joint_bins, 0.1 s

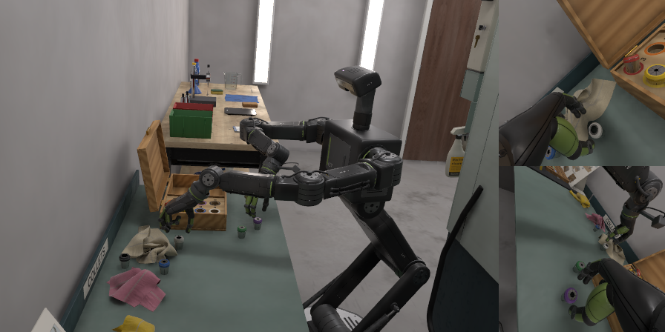R joints 86 27 -91 123 -130 76 -109, 404 16 73, 0 0 -100, 86 51 0, 50, tips 15 14 124, 24 79 126, 7 79 126, -10 40 66, -21 39 59. L joints 87 16 -87 47 -103 53 -166, 708 102 77, 1 0 -100, -94 34 -1, 50, tips 15 -14 124, 24 -79 125, 7 -79 126, -10 -40 66, -22 -39 59. Torso joints 396. Base. Camera 914 1401 792, -30 -89 -35, -95 29 7

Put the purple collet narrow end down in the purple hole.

125 128 125 127 123 126 128 132 128 128 128 128 128 128 128 128 128 128 128 128 128 128 128 125 127 127 127 127 125 129 133 128 128 128 128 128 128 128 128 128 128 128 128 128 128 128 128 128 128 128
